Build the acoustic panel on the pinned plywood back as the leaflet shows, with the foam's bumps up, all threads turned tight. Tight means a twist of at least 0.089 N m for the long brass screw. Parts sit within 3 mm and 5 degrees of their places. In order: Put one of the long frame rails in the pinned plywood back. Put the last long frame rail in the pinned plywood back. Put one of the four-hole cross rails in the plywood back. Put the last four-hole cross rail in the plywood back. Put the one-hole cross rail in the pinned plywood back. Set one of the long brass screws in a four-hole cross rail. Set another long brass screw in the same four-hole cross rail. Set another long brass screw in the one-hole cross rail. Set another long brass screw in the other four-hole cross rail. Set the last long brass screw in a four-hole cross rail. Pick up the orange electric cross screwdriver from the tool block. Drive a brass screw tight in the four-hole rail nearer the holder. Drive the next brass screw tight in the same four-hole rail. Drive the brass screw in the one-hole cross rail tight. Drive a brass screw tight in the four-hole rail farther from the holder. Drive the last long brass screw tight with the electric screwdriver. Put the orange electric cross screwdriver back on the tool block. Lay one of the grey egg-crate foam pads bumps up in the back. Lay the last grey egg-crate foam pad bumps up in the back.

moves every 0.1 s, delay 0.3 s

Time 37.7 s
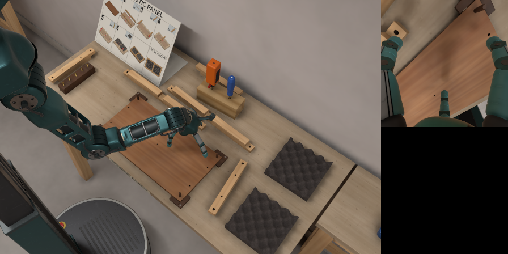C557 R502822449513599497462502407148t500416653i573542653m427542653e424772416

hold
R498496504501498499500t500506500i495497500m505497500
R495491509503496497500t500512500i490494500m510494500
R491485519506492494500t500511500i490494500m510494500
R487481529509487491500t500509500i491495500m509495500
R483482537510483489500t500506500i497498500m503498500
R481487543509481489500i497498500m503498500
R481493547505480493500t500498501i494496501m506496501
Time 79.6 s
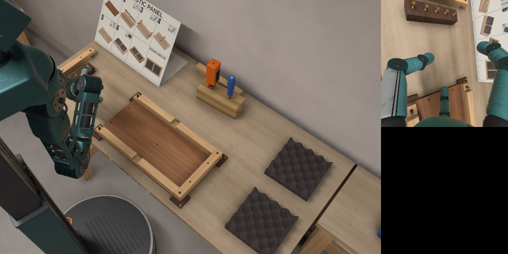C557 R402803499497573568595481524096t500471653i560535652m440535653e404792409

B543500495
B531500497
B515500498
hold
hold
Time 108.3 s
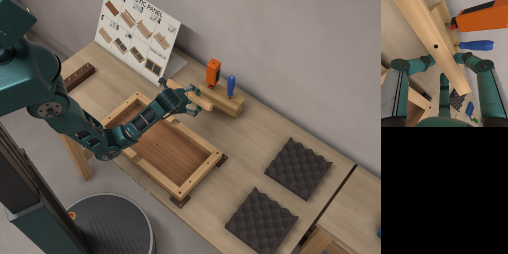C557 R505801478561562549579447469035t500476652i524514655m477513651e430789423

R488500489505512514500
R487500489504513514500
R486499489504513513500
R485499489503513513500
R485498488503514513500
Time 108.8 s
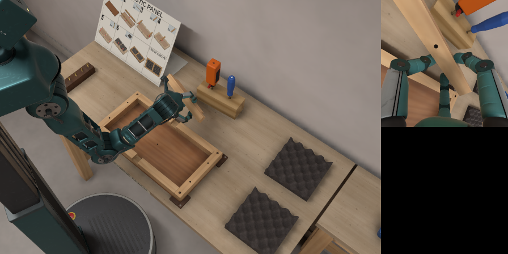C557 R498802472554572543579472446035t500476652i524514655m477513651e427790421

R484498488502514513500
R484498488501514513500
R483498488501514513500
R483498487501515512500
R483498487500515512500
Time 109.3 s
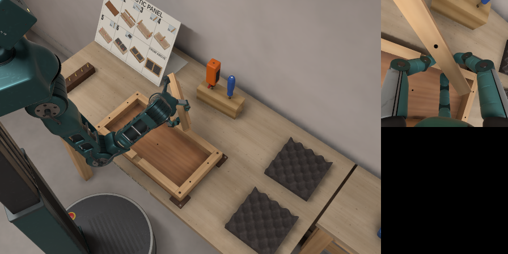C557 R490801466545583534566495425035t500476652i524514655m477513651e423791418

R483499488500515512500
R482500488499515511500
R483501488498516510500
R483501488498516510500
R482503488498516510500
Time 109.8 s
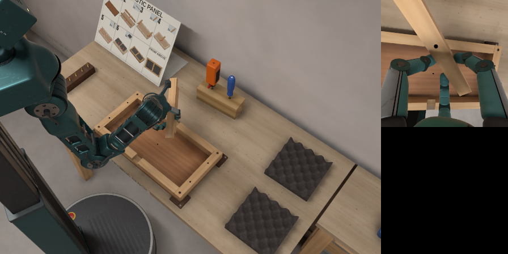C557 R480801459533591524543509410035t500476652i524514655m477513651e419791417

R483505487498516510500
R483507487497516510500
R483511487496516509500
R483518488496516508500
R485524490496515507500
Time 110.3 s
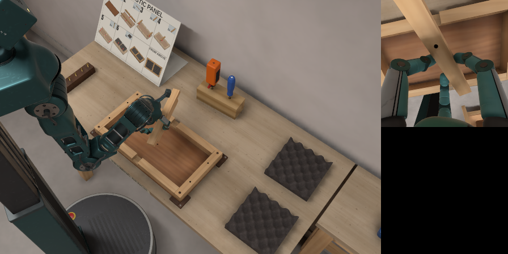C557 R470802452520597513512511401035t500476652i524514655m477513651e413792415

R490525493497510504500
R495522496498504502500
R498512499
R500504500
R500500500
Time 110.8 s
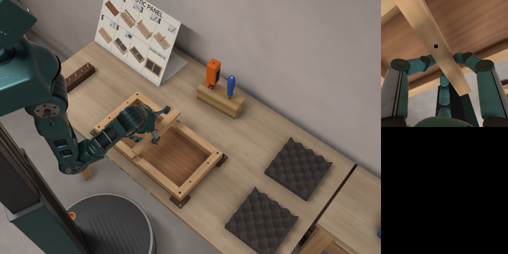C557 R462813446508600502483503401035t500476652i524514655m477513651e401792412

hold
hold
hold
R499502500501501499500
R499504501501501498500
R499505500
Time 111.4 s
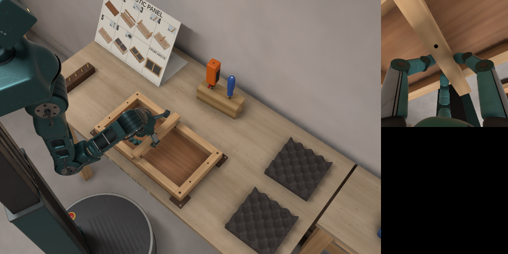C557 R461816445507600501483503402035t500476652i524514655m477513651e399792412

R499505500
R500506500
R500508500
R500508500
R500507500
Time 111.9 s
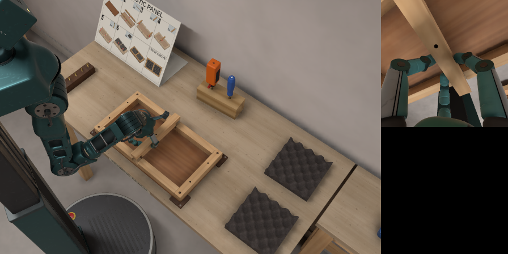C557 R461818445509600502482504402035t500476652i524514655m477513651e396792411

R500506500
R500504500
R500503500
R500503500
R500503500
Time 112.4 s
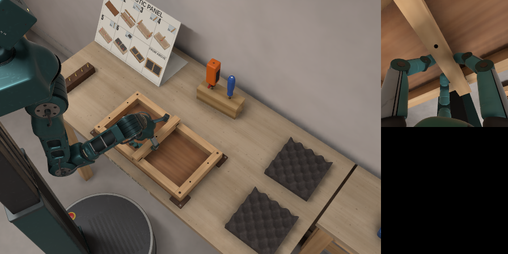C557 R461822445509600502482504402035t500476652i524514655m477513651e394792410

R500503500
hold
hold
R500500500
hold
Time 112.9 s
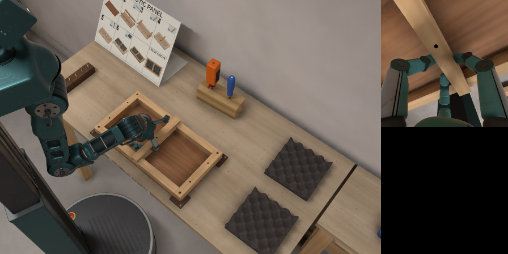C557 R461824445509600502482504402035t500476652i524514655m477513651e394792410

R499501500
R499505500
R500509500501500499500
R500507500
hold
hold
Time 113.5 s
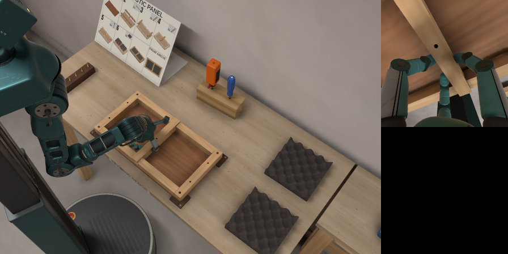C557 R461826445509600502482504402035t500476652i524514655m478513651e393791410

Rt500492500i507504500m494504500
Rt500487500i512507500m490506500
Rt500484499i511506499m490506499
Rt500494500i510506499m494503500
Rt500503500i502501499m499501501
Rt500508501i499499500m501499503
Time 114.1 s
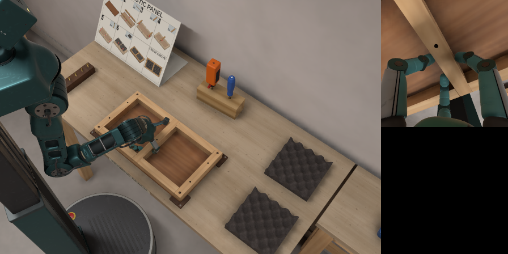C557 R461827445509600503482505402046t500470652i528516655m474515651e392791410

Ri497498500m504498503
Rm505497502
Rm503498500
Ri500500499m500500499
hold
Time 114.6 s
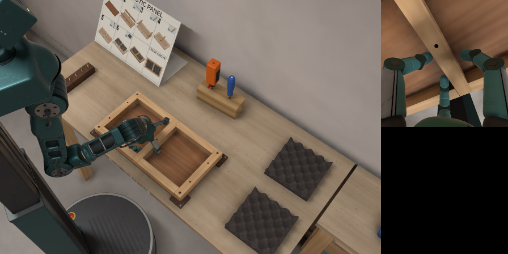C557 R461827445509600503482504402053t500468652i534520654m472516653e392791410

Ri500500499
Ri500500499
R499499502
R499495503
R500482502
R500472501
R500480500
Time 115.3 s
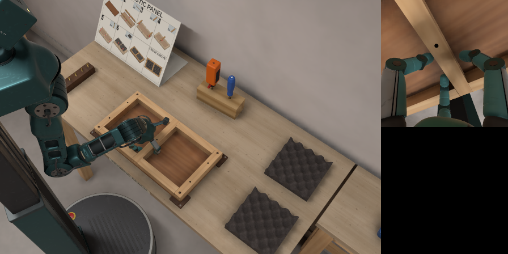C557 R461827446510600503482505402050t500469652i533519653m473515652e392791410

R500493500
hold
hold
R498497506502497500500t500502500i497498499m502499500
R495492514504494499500t500507500i492495499m507496500
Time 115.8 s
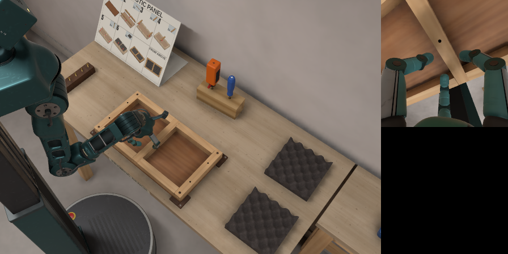C557 R460819446510599503482505402050t500469652i533519653m473515652e395792410

R492487524506491498500t500510501i489494500m509495500
R490485532509488497500t500504500i490494500m504498500
R488486536510485496500t500504500i491495500m504498500
R486487537511485495500t500508497i492495496m510494496
R485490537511485495500t500502500i499499500m502499500
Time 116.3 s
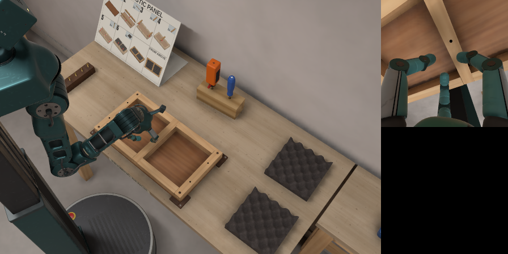C557 R459815452511599509490510401037t500475652i527515652m478512652e396792410

R483493536511484495500t500502499i496498498m504498498
R479495535510484496500t500509496i486492494m511493494
R475495533509484496500t500498501i501501501m499501501
R471495531509483496500t500504499i496498499m505497498
R468494530509483497500t500493503i507504504m491505504
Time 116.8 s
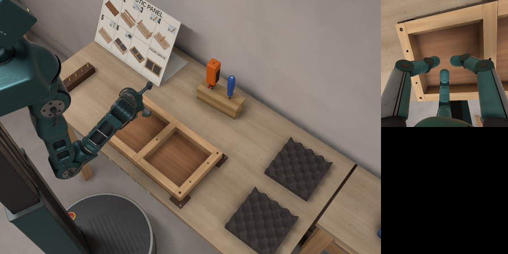C557 R451809473514594531520528406022t500481651i518510651m485509651e398792408

R464495530509484497500
R460496530508485497500
R456499529505488499500
R454501527502492501500
R452504525498497504500
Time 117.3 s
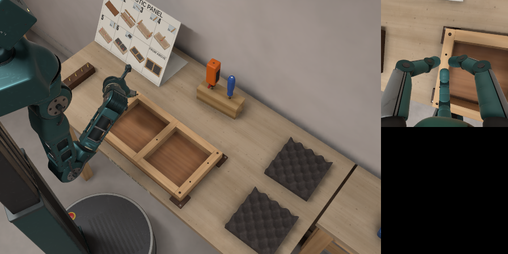C557 R434806491508587549550539422019t500481652i515509651m485508651e399792405

R451508523495501506500
R450510522492504507500
R449511520489506506500
R449510520487504504500
R451510520485501502500
